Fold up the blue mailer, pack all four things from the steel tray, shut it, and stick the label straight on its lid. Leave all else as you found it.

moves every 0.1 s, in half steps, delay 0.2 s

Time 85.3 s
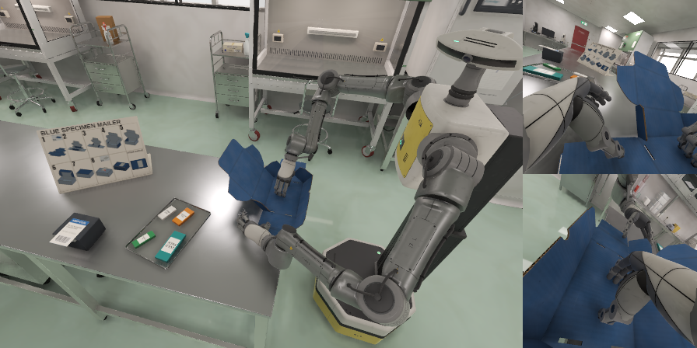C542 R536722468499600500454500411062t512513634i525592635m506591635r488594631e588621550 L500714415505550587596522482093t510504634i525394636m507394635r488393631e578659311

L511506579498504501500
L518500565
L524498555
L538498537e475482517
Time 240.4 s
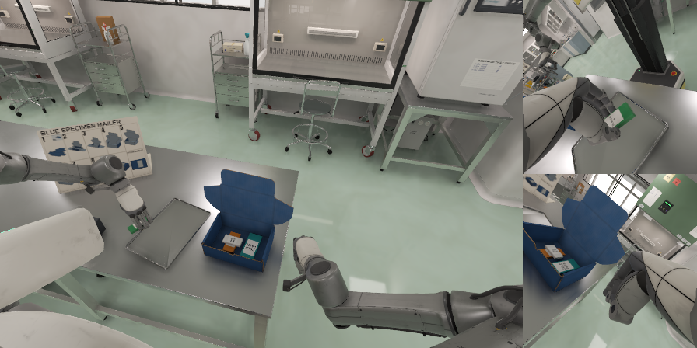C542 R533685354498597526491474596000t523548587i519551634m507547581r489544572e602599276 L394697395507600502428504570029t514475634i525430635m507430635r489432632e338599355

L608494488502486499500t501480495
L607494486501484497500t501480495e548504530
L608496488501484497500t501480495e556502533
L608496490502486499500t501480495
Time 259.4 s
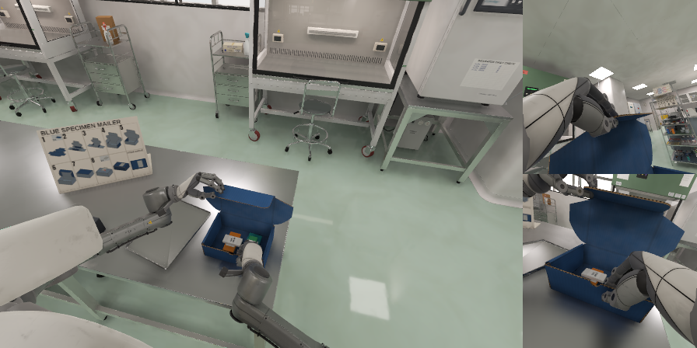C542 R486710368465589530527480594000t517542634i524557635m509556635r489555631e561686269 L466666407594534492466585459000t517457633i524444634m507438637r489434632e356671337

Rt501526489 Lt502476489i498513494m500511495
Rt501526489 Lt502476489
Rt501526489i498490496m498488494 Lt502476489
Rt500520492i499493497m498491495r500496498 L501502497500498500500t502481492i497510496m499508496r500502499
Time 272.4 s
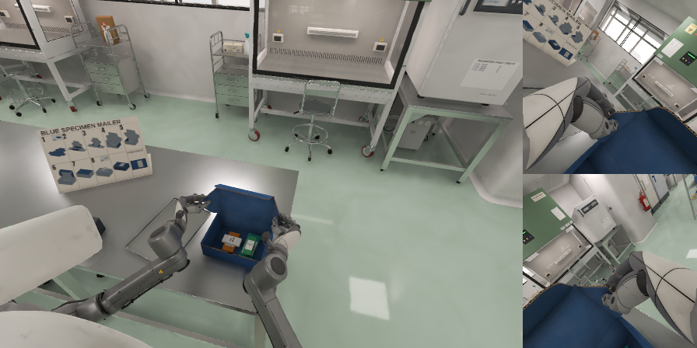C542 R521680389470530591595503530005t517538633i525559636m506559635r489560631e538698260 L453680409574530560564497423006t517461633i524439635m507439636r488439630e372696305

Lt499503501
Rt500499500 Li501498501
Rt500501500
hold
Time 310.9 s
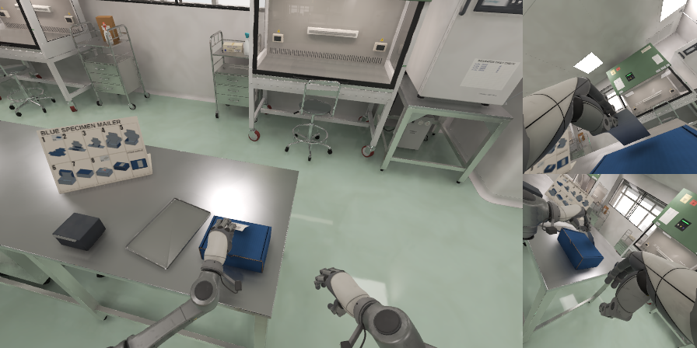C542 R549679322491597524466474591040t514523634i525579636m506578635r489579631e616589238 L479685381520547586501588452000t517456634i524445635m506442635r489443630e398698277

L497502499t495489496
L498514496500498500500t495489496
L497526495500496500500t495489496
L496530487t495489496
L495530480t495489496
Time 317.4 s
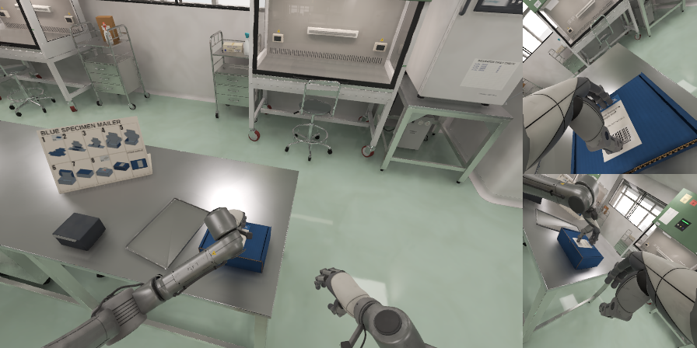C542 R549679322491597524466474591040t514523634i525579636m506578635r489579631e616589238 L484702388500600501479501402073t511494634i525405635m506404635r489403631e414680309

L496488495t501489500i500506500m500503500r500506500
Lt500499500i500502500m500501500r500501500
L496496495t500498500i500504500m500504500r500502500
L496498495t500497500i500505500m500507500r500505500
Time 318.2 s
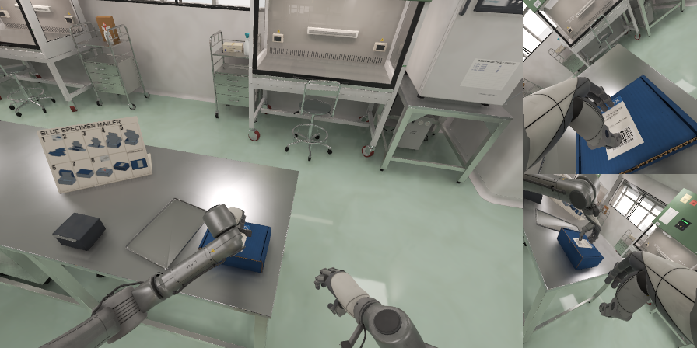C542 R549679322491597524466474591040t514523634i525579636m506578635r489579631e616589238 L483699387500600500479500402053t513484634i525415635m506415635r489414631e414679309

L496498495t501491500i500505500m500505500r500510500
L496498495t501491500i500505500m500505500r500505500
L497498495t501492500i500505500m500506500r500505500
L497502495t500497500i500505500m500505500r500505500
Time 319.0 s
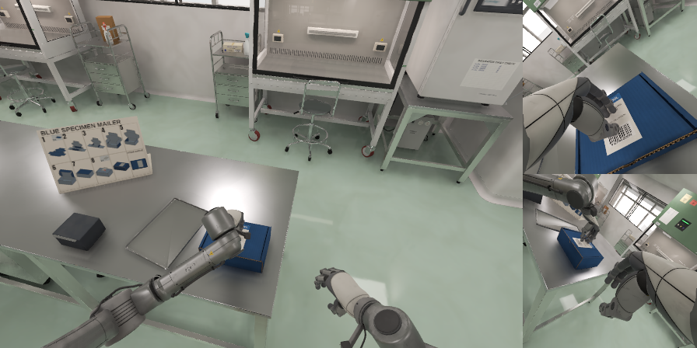C542 R549679322491597524466474591040t514523634i525579636m506578635r489579631e616589238 L482701386500600500479500402019t516467634i525431636m506432635r489432631e413680308

L497504499t500501500i500501500m500501500e498498501
Lt499500500i500501500m500501500
Lt499494498i499503499m500503500
L498494496502500499500t501486495i499506498m500504499
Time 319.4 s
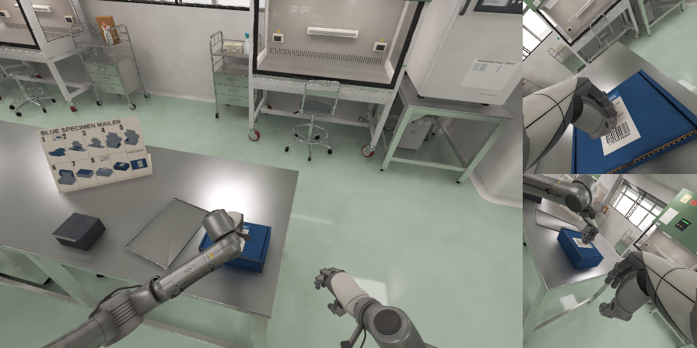C542 R549679322491597524466474591040t514523634i525579636m506578635r489579631e616589238 L482703386500600500479500402004t517457632i524439633m506436634r489433631e412681308

L498458496510500497500t500494498i500503499m500501500
L492422493518500496500t498507502i501496501m500496501r500499500
L471414481522500496500t497517504i501489502m500490502r500495500
L446424471524500495500t498513503i501494502m500496501r500499500
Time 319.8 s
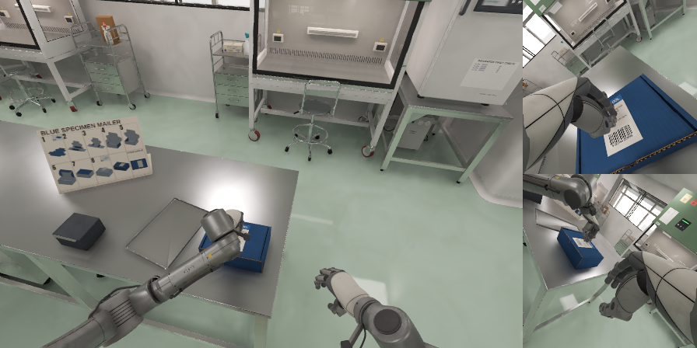C542 R549679322491597524466474591040t514523634i525579636m506578635r489579631e616589238 L482697386501600505480505402000t518452630i524440633m506438634r489433631e411681308

L433432468524500495500t498510502i500494501m500496501r500497500
L430436465524500495500t499504501i500498500r500499500e435512480
L430436465524500495500t499505500i500495500m500495500r500495500
L429438468522500496500t500501500i500499500m500499500r500499500
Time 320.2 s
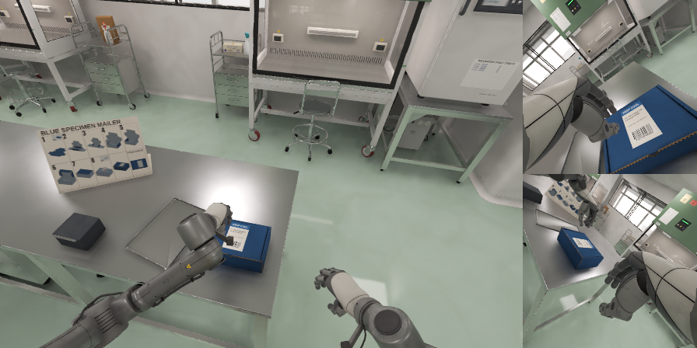C542 R549679322491597524466474591040t514523634i525579636m506578635r489579631e616589238 L472680380505597524480524405020t516467634i525431635m506431635r489430631e402683305

L420452476516500497500t499504500i500497500m500496500r500497500
L410470483513500498500t500502500m500498500r500499500
L408480489508500498500t499505500i500495500m500495500r500495500e423496468
L419484493506500499500t499507500i500493500m500493500r500493500e432492473
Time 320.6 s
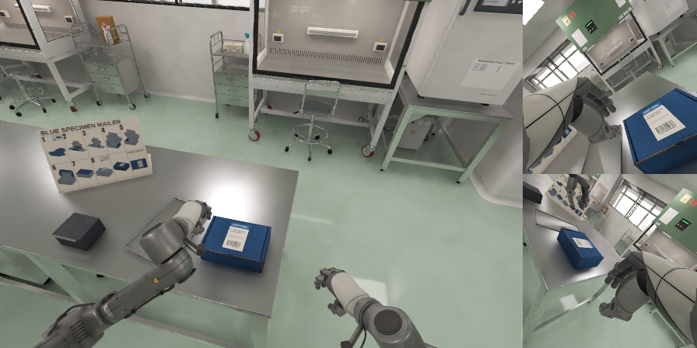C542 R549679322491597524466474591040t514523634i525579636m506578635r489579631e616589237 L455669375508592538481539410028t515471634i525428635m506427635r489427631e387685299

L444490494t498509500i500491500m500491500r500490500e456494481
L471496496t498510500i500490500m500490500r500490500e478496491
L490498498t498511500i500489500m500489500r500490500
Lt498510500i500490500m500490500r500490500
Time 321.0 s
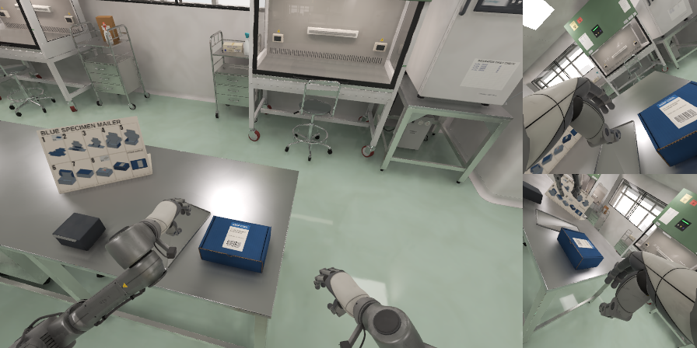C542 R548679322491597524466474591040t514523634i525579636m506578635r489579631e616589237 L441666374509590542481543412045t514480634i525419635m506418635r489417631e373685293

Li500493500
hold
hold
hold
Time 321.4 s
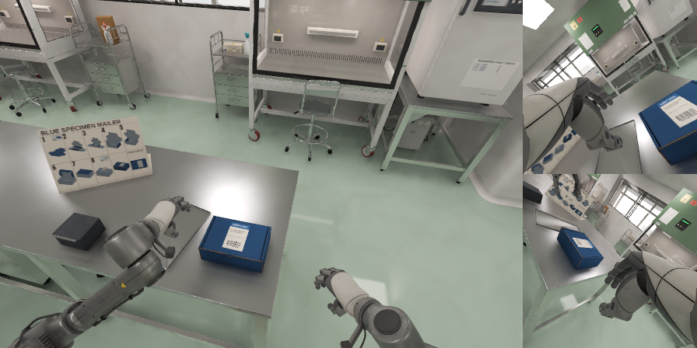C542 R549679322491597524466474591040t514523634i525579636m506578635r489579631e616589238 L440666374508591542481542411068t512491634i525407635m506407635r489406631e372684292

hold
hold
hold
hold
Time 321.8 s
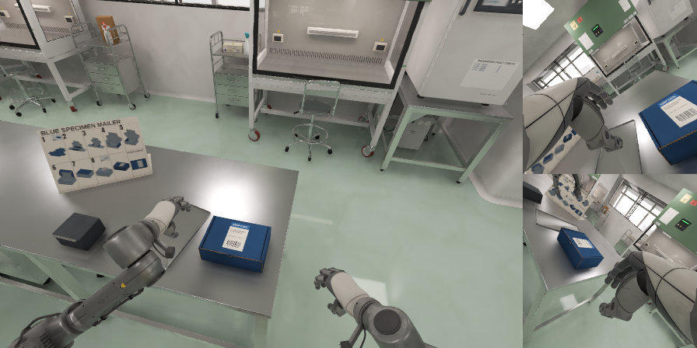C542 R549679322491597524466474591040t514523634i525579636m506578635r489579631e616589238 L440666374508591542481542411068t512491634i525406635m506407635r489406631e372684292

hold
hold
hold
hold
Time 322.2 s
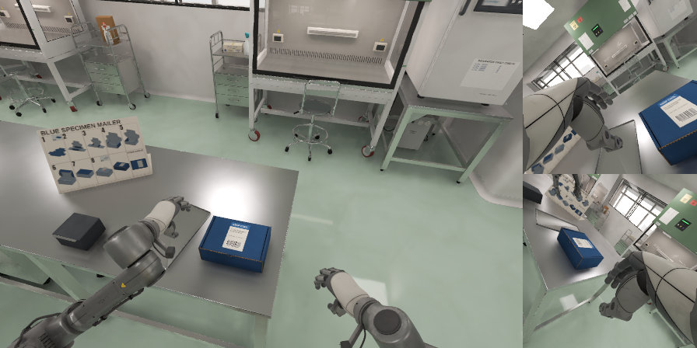C542 R549679322491597524466474591040t514523634i525579636m506578635r489579631e616589238 L440666374508591542481542411068t512491634i525406635m506407635r489406631e372684292

done
